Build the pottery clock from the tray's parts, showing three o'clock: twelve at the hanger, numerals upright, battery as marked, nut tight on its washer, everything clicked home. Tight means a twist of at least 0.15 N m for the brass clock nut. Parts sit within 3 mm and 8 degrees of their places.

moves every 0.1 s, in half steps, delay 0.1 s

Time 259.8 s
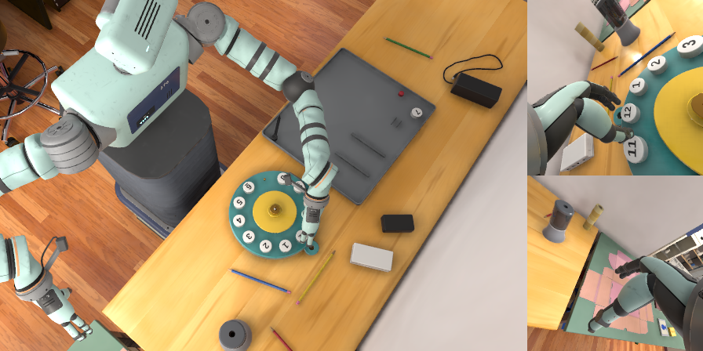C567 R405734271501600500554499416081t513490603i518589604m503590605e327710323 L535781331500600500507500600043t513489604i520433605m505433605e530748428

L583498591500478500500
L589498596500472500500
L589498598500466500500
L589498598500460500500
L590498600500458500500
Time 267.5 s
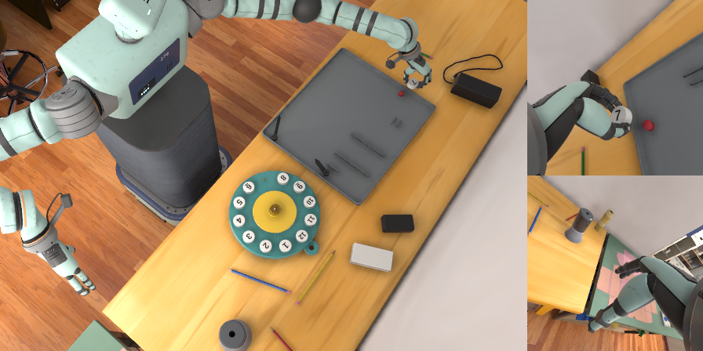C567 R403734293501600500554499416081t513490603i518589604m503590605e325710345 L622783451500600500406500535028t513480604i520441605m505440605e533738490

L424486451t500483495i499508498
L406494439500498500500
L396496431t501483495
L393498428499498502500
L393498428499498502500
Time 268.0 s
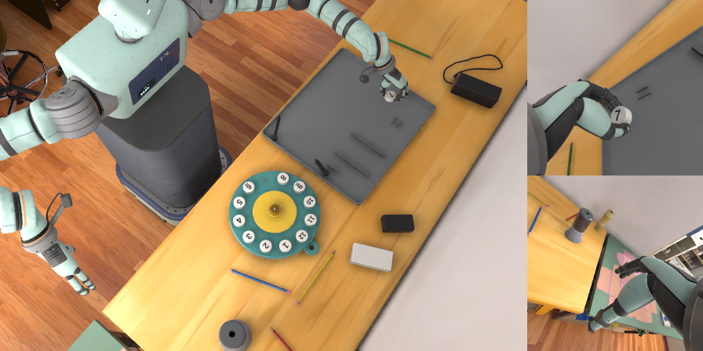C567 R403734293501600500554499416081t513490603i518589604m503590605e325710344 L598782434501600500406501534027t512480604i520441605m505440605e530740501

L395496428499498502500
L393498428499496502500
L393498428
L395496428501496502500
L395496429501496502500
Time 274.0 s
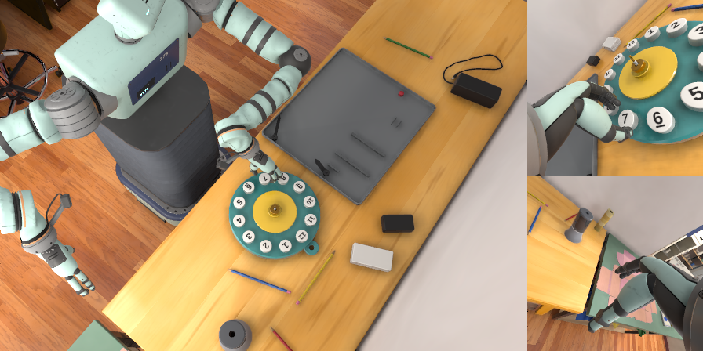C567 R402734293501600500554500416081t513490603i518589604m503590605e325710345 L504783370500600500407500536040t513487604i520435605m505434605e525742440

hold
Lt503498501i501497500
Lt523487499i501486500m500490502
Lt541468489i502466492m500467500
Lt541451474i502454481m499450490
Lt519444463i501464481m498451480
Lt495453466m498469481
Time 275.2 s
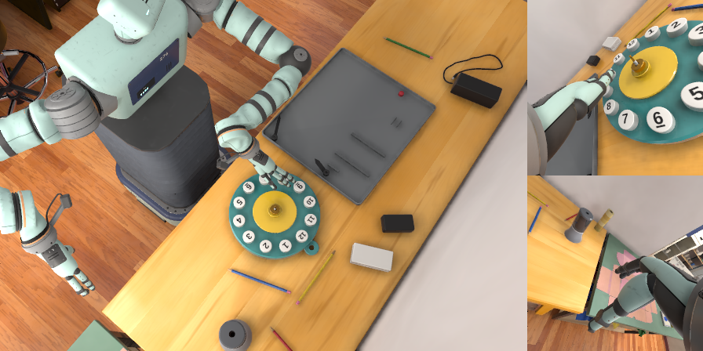C567 R402734293501600500554500416081t513490603i518589604m503590605e325710345 L504783370500600500407500536018t549416566i523386588m504385597e525742440

Lt481517514m501567451
Lt484509505m501529453
Lt491504501i500507503
Lt496502498m500500493
Lt500503501
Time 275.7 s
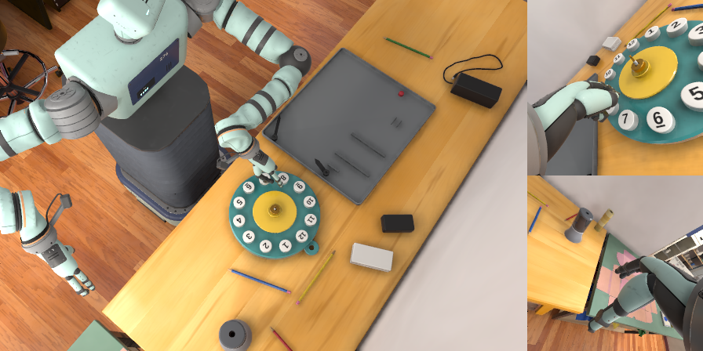C567 R402734293501600500554500416081t513490603i518589604m503590605e325710345 L504783370500600500407500536000t528432579i524406601m505467555e525742440

L505492505500504500500t500503501
L515484508498512501500
L528484513498526501500t499501500
L547492520500544500500
L568498527500560500500
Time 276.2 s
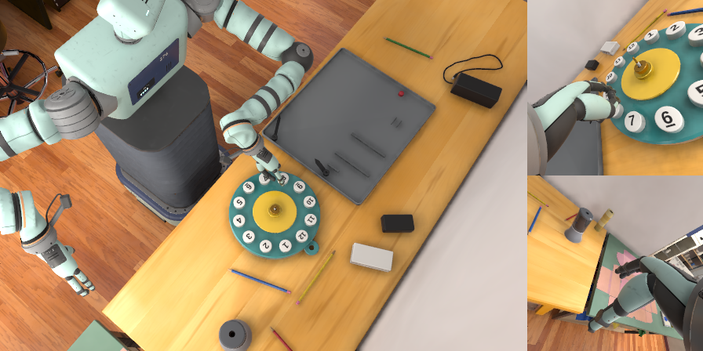C567 R402734293501600500554500416081t513490603i518589604m503590605e325710345 L509781372499600500413499550000t528435580i524408602m505466554e529744450

L586498532498572501500
L595496536498580501500
L599496537499582498500
L601496536498580499500
L601498536498580501500
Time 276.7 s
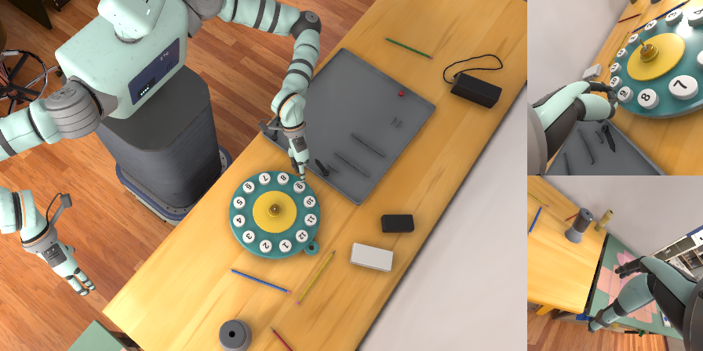C567 R403734293501600500554499416081t513490603i518589604m503590605e325710345 L533782380500600501467499594000t527435579i524408602m505466554e534740477

L596496533498578499500
L590496531498576499500
L572504526499564498500
L551514519499548498500
L528520513499532498500
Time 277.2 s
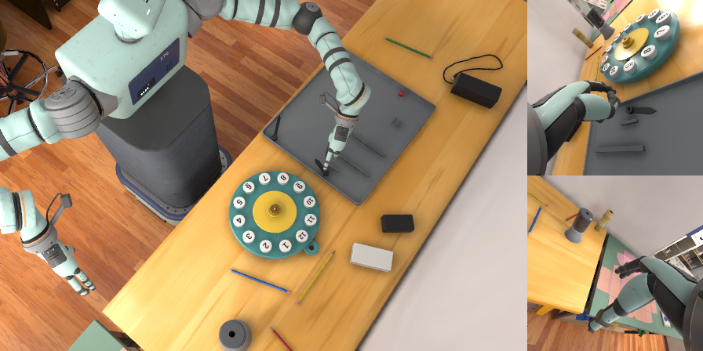C567 R403734293501600500554499416081t513490603i518589604m503590605e325710345 L557783388499600500532500595000t527435579i524408602m505466554e534740474

L510520507499516498500
L503514503
L501506502
L499500502
hold
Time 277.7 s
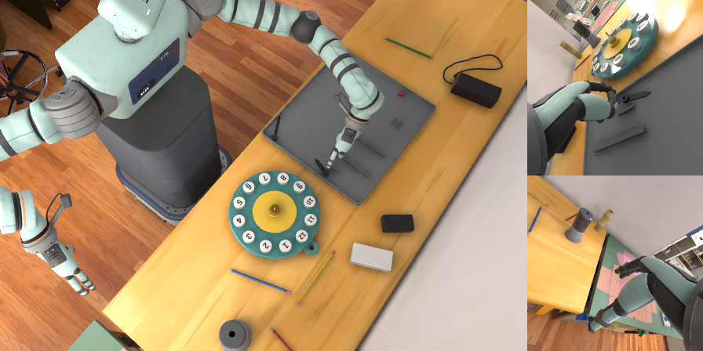C567 R403734293501600500554499416081t513490603i518589604m503590605e325710345 L560787389500600500542500591000t527435579i524408602m505466554e534742471

hold
L498504501
L498512499
L498522499
L498528501
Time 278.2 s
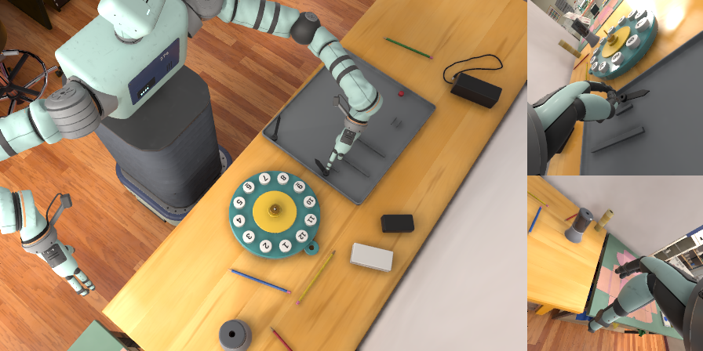C567 R403734293501600500554499416081t513490603i518589604m503590605e325710345 L560790389500600500542500591000t527435579i524408602m505466554e533744471

L499526502
L499518502
L493506510
L487498520
L485498527
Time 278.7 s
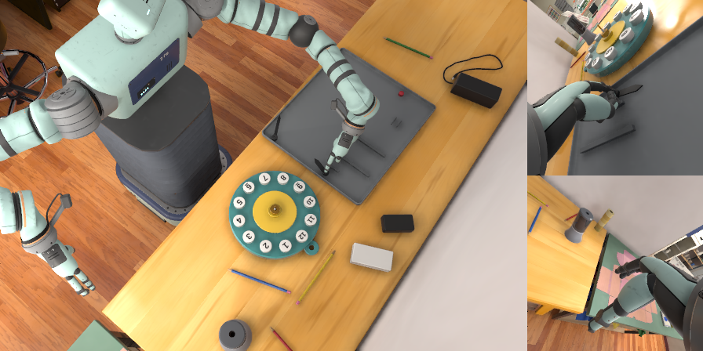C567 R403734293501600500554500416081t513490603i518589604m503590605e325710345 L558795391500600500542500591000t527435579i524407602m505466554e532746473

L486498531
L485498529
L486496523
L492486515
L497472505
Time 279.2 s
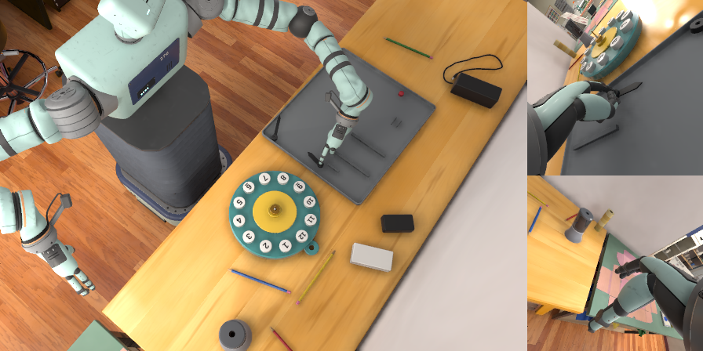C567 R403734293501600500554500416081t513490603i518589604m503590605e325710345 L555794397500600500542500591000t527435579i524408602m505466554e532746481

L501466502
L499468502
L499480502
hold
hold
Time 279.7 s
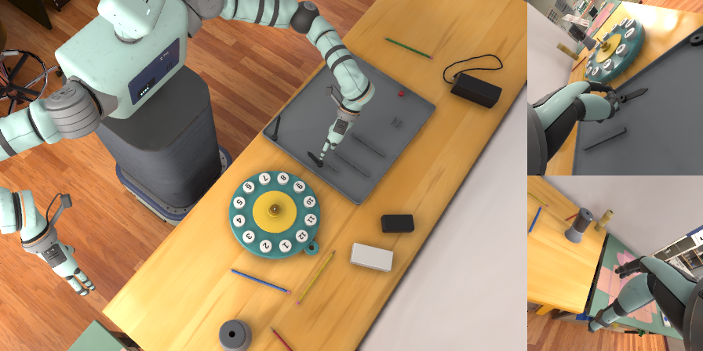C567 R403734293501600500554499416081t513490603i518589604m503590605e325710345 L555788397500600500542500591000t527435579i524408602m505466554e533743481

hold
hold
hold
L498496501
hold
L498498501
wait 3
Lt500505507i499500501m500501504
Lt498523520i498501501m500500519
Lt491554526i497502502m500478544
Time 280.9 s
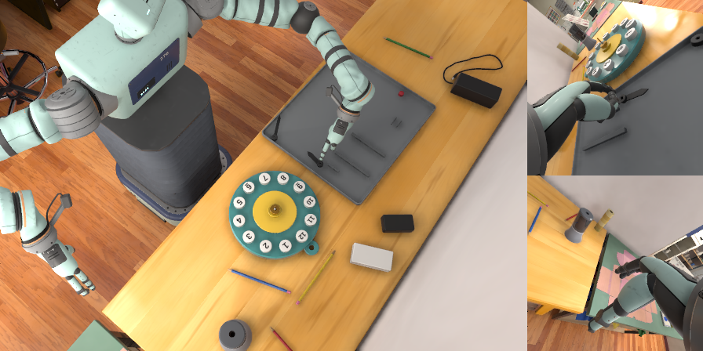C567 R403734293501600500554499416081t513490603i518589604m503590605e325710345 L555788397500600500542500591000t527441587i523408603m505468560e533743481

Lt489564518i497503502m500450546
Lt488553505m501450530
Lt492532497m501467509
Lm501482500
hold
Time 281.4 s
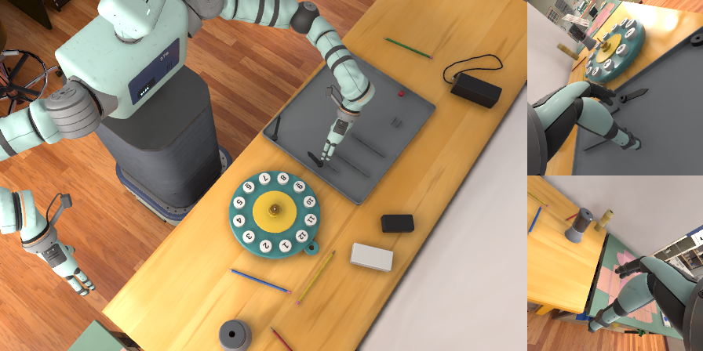C567 R403734293501600500554499416081t513490603i518589604m503590605e325710345 L555788397500600500542500591081t513509604i520411604m505414606e533743481

hold
hold
L492488492500506500500t499492501i500506501m500503500
L484482481500516500500t500487501i500511501m500509500
L474486466500526500500t500485501i500514501m500512500
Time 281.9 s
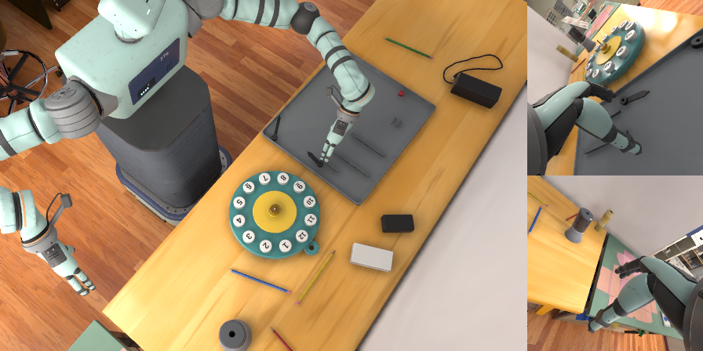C567 R403734293501600500554499416081t513490603i518589604m503590605e325710345 L553786395500600500547500588075t513503604i520417605m506414605e534742479

L466492453500534500500t500487500i500512500m500512500
L470496459501530498500t500488500i500511500m500512500
L478498473499520498500t500487500i500511500m500512500
L489500489500510500500t500488500i500511500m500512500
L496502499t500495500i500507500m500512500
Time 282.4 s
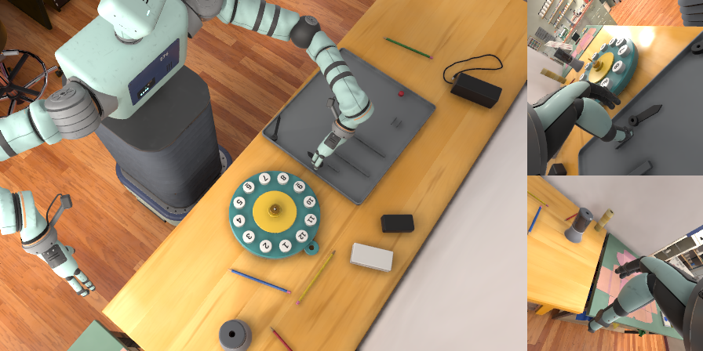C567 R403734293501600500554500416081t513490603i518589604m503590605e325710345 L547786385500600501565499576034t513483605i520437606m505435605e533743467

L499502502t500497500i500506500m500505500
Lt500498500m500505500
Lt500497499i499503499m500501499
Lt500499500i500501500m500502500
Lt500498500i500502500m500501500
L499504502498500501500t499500500i501500500
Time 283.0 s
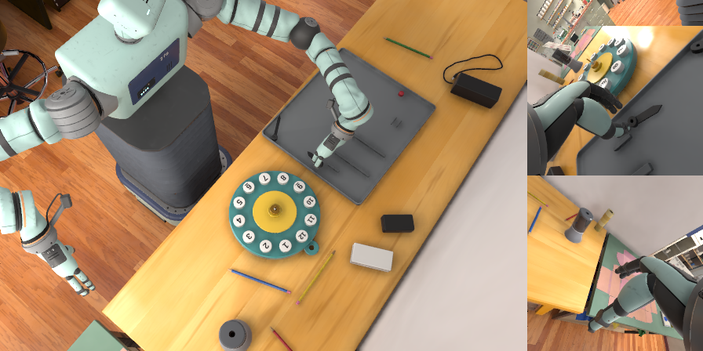C567 R403734293501600500554500416081t513490603i518589604m503590605e325710345 L547787385500600500565499576026t513480604i520442605m505441605e533743467

L499512504i500500499
L499524502i500499500
L499532502
L499528502
L501516502
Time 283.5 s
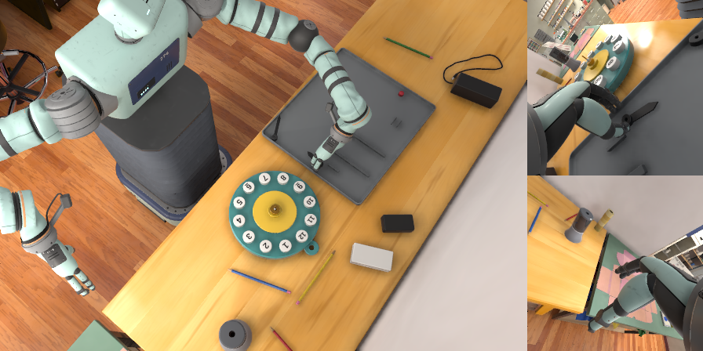C567 R403734293501600500554500416081t513490603i518589604m503590605e325710345 L547793385500600500565500576026t512480604i520441605m505442605e532747466

L499508502
L499504502
hold
hold
Lt500498500i500503500m500502500
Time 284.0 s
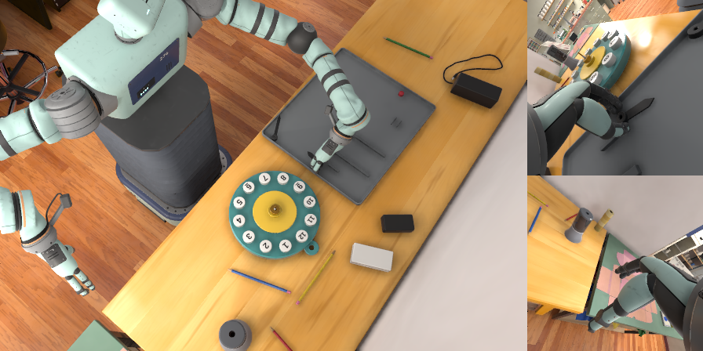C567 R402734293501600500554499416081t513490603i518589604m503590605e325710345 L547795385500600499565501576025t512480604i520442605m505442605e531748466

Lt500496500i500505500m500504500
Li500505500m500504500
Lt500496500i500506500m500505500
Lt500497500i500506500m500504500
Lt500497500i500506500m500504500
Lt500501500i499507499m500505500
